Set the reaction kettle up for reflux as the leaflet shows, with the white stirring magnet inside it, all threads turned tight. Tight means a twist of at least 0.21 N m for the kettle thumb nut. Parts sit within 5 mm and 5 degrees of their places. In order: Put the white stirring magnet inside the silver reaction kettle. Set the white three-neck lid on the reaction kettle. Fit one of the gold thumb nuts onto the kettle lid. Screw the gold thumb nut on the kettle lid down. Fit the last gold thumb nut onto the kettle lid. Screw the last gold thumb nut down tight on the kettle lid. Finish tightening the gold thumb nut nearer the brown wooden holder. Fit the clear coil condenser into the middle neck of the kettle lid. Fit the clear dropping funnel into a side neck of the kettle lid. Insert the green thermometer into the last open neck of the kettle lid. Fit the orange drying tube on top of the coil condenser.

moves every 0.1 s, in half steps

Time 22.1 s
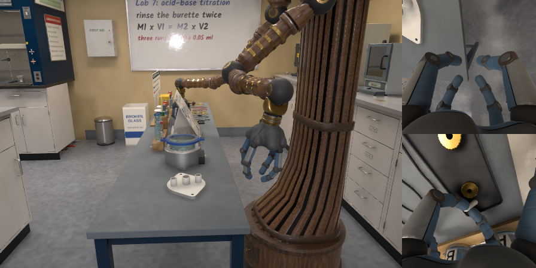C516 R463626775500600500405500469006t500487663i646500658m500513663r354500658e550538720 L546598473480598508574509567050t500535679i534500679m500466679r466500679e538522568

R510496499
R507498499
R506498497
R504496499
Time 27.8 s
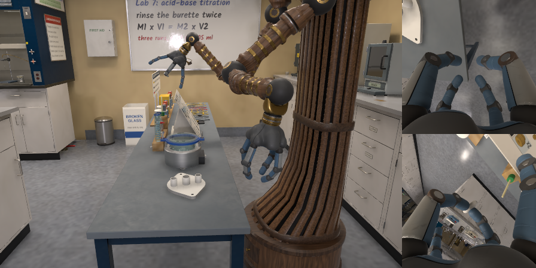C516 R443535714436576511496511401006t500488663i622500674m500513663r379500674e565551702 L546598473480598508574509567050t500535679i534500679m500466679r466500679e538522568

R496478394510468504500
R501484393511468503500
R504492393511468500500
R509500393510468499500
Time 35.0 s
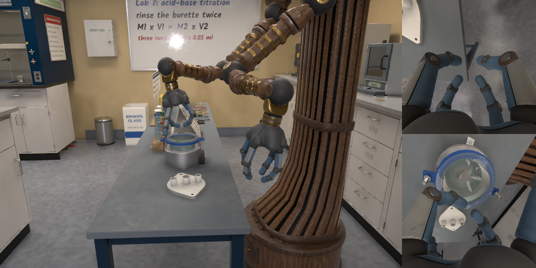C516 R477584572522597497587479456018t500481663i646500657m500519663r354500657e534525651 L546598473480598508574509567050t500535679i534500679m500466679r466500679e538522568

R501488493502532484500
R501490493500534486500
R501488493500534486500
R501488493500532483500
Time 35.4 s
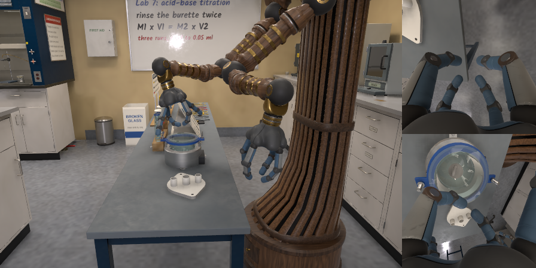C516 R478581570532594491570470435018t500481663i646500657m500519663r354500657e532522648 L546598473480598508574509567050t500535679i534500679m500466679r466500679e538522568

R500488494502532484500
R501490493502534484500
R501488493502534484500
R501488493500534486500
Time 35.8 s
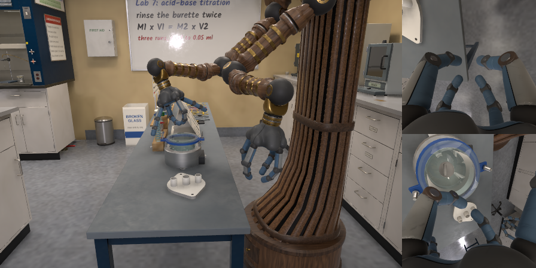C516 R478579568540590483546464419018t500481663i646500657m500519663r354500657e531519646 L546598473480598508574509567050t500535679i534500679m500466679r466500679e538522568

R501488493500534486500
R503490494502532484500
R501488496502532484500
R501488493502534484500
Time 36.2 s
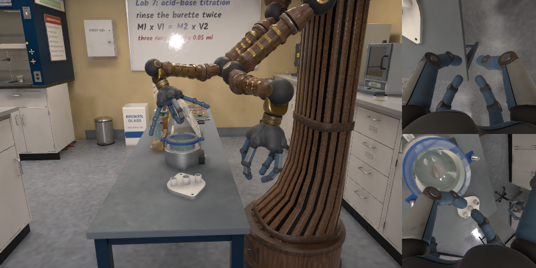C516 R478577566545585473520461410018t500481663i646500657m500519663r354500657e532519646 L546598473480598508574509567050t500535679i534500679m500466679r466500679e538522568

R503490492502534484500
R503488494500534486500
R504488496499534484500
R504490496500532483500
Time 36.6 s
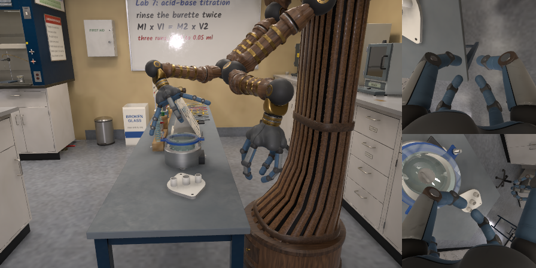C516 R478575563546580461491461408018t500481663i646500657m500519663r354500657e534522647 L546598473480598508574509567050t500535679i534500679m500466679r466500679e538522568

R503490492502532484500
R503488492502534484500
R503490494502534484500
R503488494500534486500
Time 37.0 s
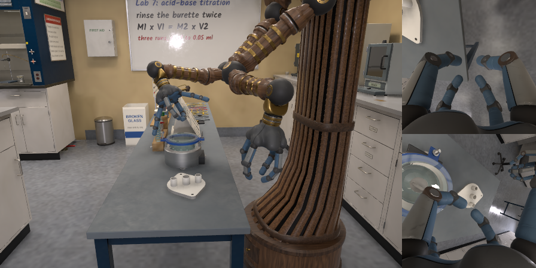C516 R478572561544575451463465414018t500481663i646500657m500519663r354500657e537526648 L546598473480598508574509567050t500535679i534500679m500466679r466500679e538522568

R504490496500530486500
R504494499500518492500
R503496500
hold
hold
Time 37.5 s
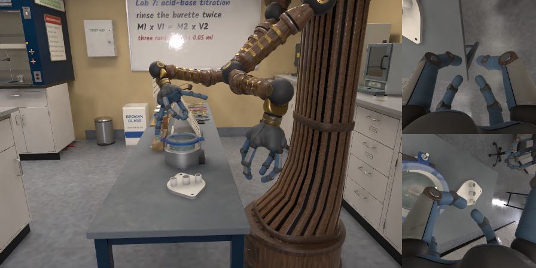C516 R478571560542573446451468419018t500481663i646500657m500519663r354500657e540529648 L546598473480598508574509567050t500535679i534500679m500466679r466500679e538522568

R501494499499514493500
R503490494500530486500
R506488494502534484500
R504488493502534484500
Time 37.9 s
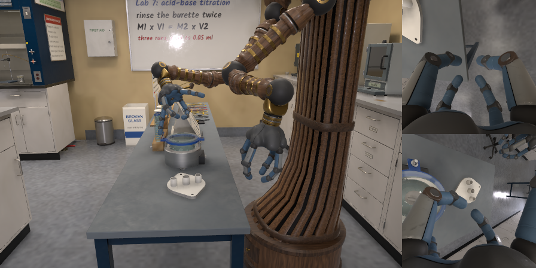C516 R478570558538570440436473428018t500481663i646500657m500519663r354500657e544533649 L546598473480598508574509567050t500535679i534500679m500466679r466500679e538522568

R504490493502534484500
R506492494502534484500
R507492496502536482500r499495499
R504488493500536483500
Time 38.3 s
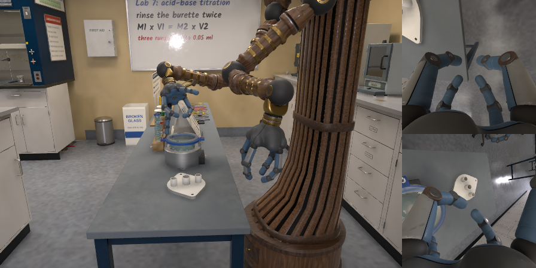C516 R478568556529567432417483447018t500481663i646500657m500519663r354500658e550538650 L546598473480598508574509567050t500535679i534500679m500466679r466500679e538522568

R504488493502534484500
R504490493502534484500
R503492492500534486500
R501506493500532486500
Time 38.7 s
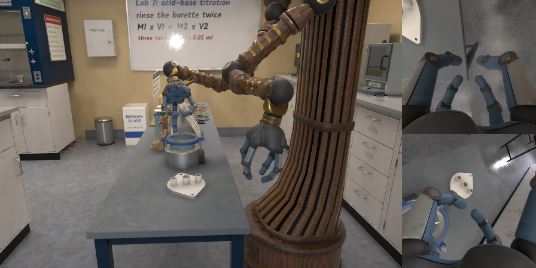C516 R478566553518565426404494471018t500481663i646500657m500519663r354499657e557542651 L546598473480598508574509567050t500535679i534500679m500466679r466500679e538522568

R497542497500524489500
R491580503500516494500
R487594507
R490588507
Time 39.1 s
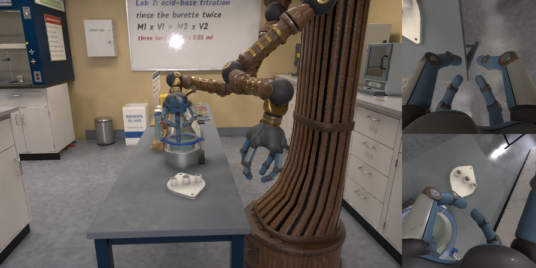C516 R477578553513565425401500483018t500481663i646500657m500519663r354499657e560545653 L546598473480598508574509567050t500535679i534500679m500466679r466500679e538522568

R494568506
R501548504
R507526501
R511510500
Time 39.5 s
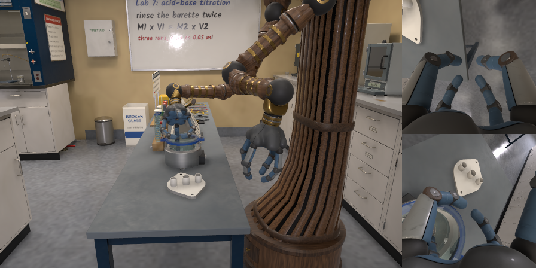C516 R475592553513564425401500484018t500481663i646500657m500519663r355499658e560545653 L546598473480598508574509567050t500535679i534500679m500466679r466500679e538522568

R513502499500500500500r501501501
R511500497r499501500
R511500497
R510500499
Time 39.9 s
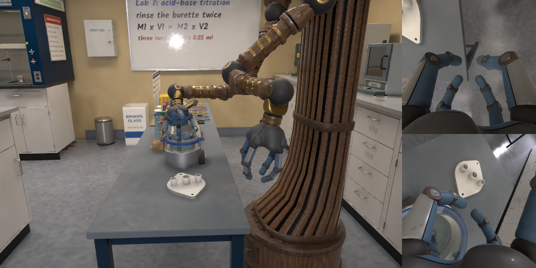C516 R478593552513564425401500484018t500481663i646500657m500519663r354500657e562546653 L546598473480598508574509567050t500535679i534500679m500466679r466500679e538522568

R507498501
R503494503
R500480503
R501464504
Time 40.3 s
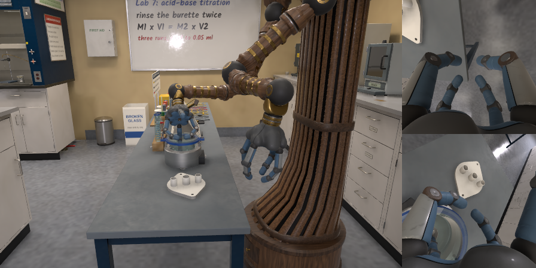C516 R478591552513564425401500484018t500481663i646500657m500519663r354500657e562546654 L546598473480598508574509567050t500535679i534500679m500466679r466500679e538522568

R521460513
R544462522
R554468523
R549476519
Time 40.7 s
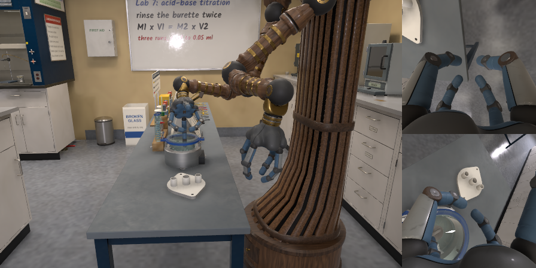C516 R485583556512565425401500484018t500481663i646500657m500519663r354500657e569550657 L546598473480598508574509567050t500535679i534500679m500466679r466500679e538522568

R531488512
R513496504
hold
hold
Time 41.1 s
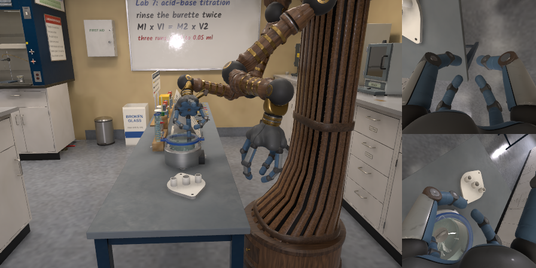C516 R489582557512565425401500484018t500481663i646500657m500519663r354500657e572551659 L546598473480598508574509567050t500535679i534500679m500466679r466500679e538522568

R500460503
R501420504
R501398510501500501500
R498396521503498503500
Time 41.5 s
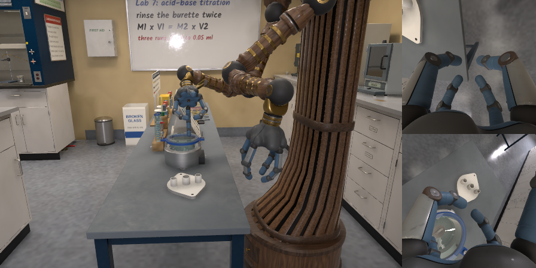C516 R489568558512565425401500484018t500481663i646500657m500519663r354500657e570550658 L546598473480598508574509567050t500535679i534500679m500466679r466500679e538522568

R494408548506496506500
R491426573510496507500
R488444593513494510500
R488456602514492511500
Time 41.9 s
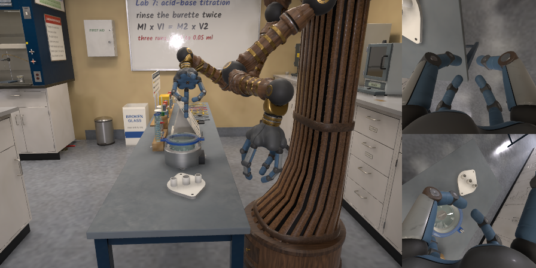C516 R487552572509570430402495481018t500481663i646500657m500519663r354500657e566549659 L546598473480598508574509567050t500535679i534500679m500466679r466500679e538522568

R488462607514494511500e480494511
R488464602513494510500
R491472579511494509500
R493482558508496506500e477494520
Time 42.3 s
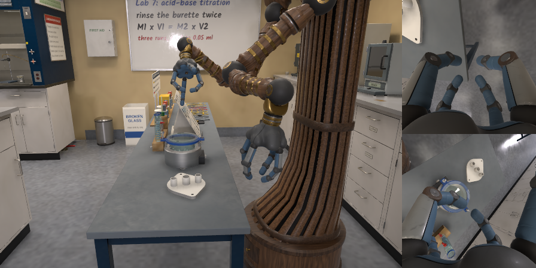C516 R484545593506577437403488477018t500481663i646500657m500519663r354500657e563549662 L546598473480598508574509567050t500535679i534500679m500466679r466500679e538522568

R494486545507498504500e474496537
R494486545507498504500e471494551
R495486547507498504500e471494556
R495486549507496507500e474494559
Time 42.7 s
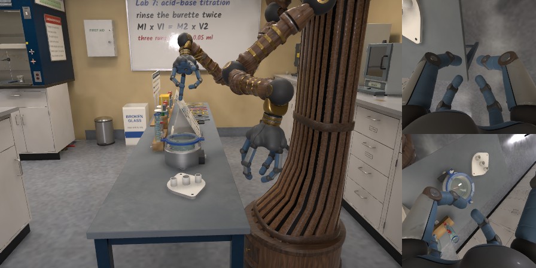C516 R482542602504581441404486475018t500481663i646500657m500519663r354500657e558548673 L546598473480598508574509567050t500535679i534500679m500466679r466500679e538522568

R495488552507496507500e476494561
R495488552507498507500e478492561
R495488555508498509500e478490561
R492486564510496510500e481488566
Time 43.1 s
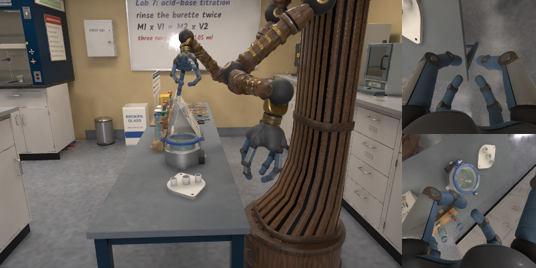C516 R481540612500584445406482473018t500481663i646500657m500519663r354500657e554547686 L546598473480598508574509567050t500535679i534500679m500466679r466500679e538522568

R492488572511496511500e484488569
R492490578511498514500e491488571
R491492588514496517500e498490575
R489494600518496521500e505490574
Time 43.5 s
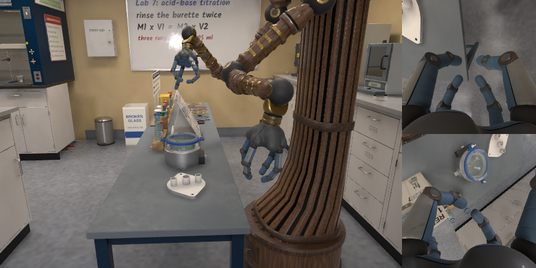C516 R478538631490588454409473468018t500481663i646500657m500519663r354500657e553545702 L546598473480598508574509567050t500535679i534500679m500466679r466500679e538522568

R489500606520496523500e518498564
R488504607520496526500e531506548
R488508607521498527500e544514536
R489512606522498528500 L497498503500502500500
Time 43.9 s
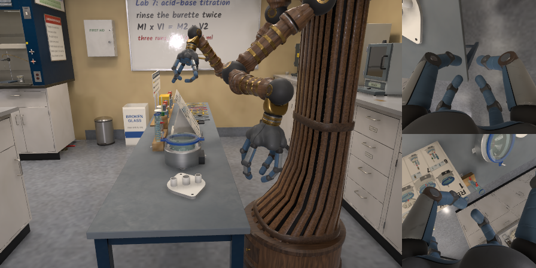C516 R475539655474591467417461461018t500481663i646500657m500519663r354500657e561547713 L546598473480598508574509567050t500535679i534500679m500466679r466500679e538522568

R488516605521498530500 L482498513497512500500
R488520605521498530500 L462496524494522497500
R489520606522498531500 L447494532492528497500
R488520607522500531500 L442492538492532497500
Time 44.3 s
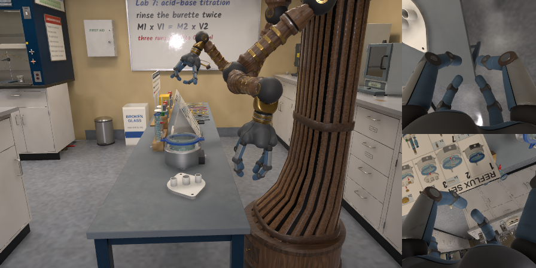C516 R472542676456587478426451453018t500481663i646500657m500519663r354500657e577553712 L540597476482598507581510558050t500535679i534500679m500466679r466500679e539524575

R489520606522500528500e571526467 L442494538493534496500e510502547
R489520606522500523500e558520468 L440494536494534497500e508500540
R489520606523500517500 L439494535494534497500e511502537
R489520606520498511500 L440494536494534497500e513504533
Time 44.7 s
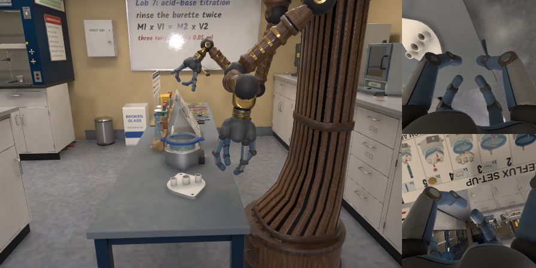C516 R468547703439579492438447442018t500481663i646500657m500519663r354500657e591558705 L525596485488599506594510532050t500535679i534500679m500466679r466500679e542524585

R489518606520498506500 L440494536494534497500e511506528
R491516607520500500500 L442494535494534497500e511506526
R491514607520500494500 L440494536494534497500e510502521
R491512607518500490500 L440494536494534497500e508502520
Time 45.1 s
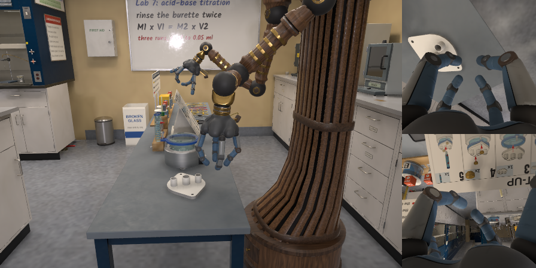C516 R465551726439579502440456434018t500481663i646500657m500519663r354500657e591557711 L512595493492600504600508505050t500535679i534500679m500466679r466500679e545526591

R492512609518502485500 L442494535494534497500e507502516
R494512607517502480500 L442494535496534496500
R496512605517500480500 L442494535497534497500
R501516603517500480500 L442494535497534497500
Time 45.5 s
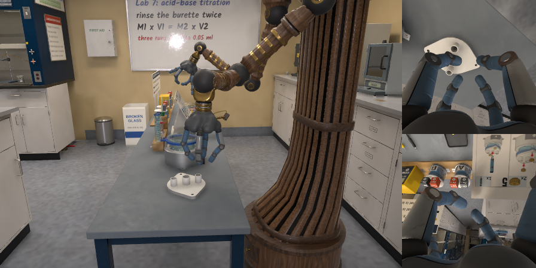C516 R464555751450586513435473429018t500481663i646500657m500519663r354500657e585550728 L499594501496600502598504479050t500535679i534500679m500466679r466500679e546526594

R512524600517500483500 L442494535497534497500
R523532595516498485500 L443502534497532497500e493492501
R535542589511496486500 L456530527497526497500e497498497
R540546581510496487500 L470556518499518499500e504510490
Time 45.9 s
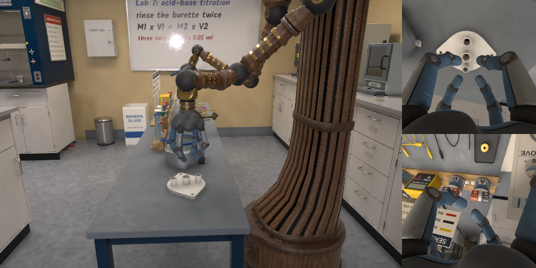C516 R468563773461590521434489426018t500481663i646500657m500519663r354500657e586547736 L486596509500600500590500456050t500535679i534500679m500466679r466500679e546526594

R539544568510496490500 L489566506e509516486
R534534554509496492500 L499556499e510512487
R521518530 L503532497
hold
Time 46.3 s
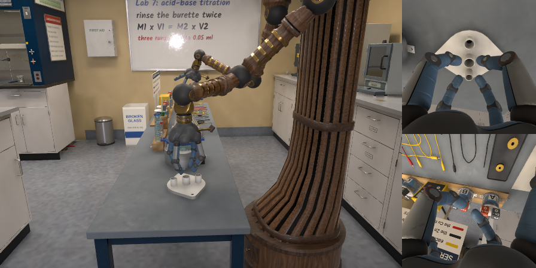C516 R475571785466591525436497423018t500481663i646500657m500519663r354500657e590547737 L484608510500600500588500453050t500535679i534500679m500466679r466500679e548528592

hold
hold
hold
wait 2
R503496494
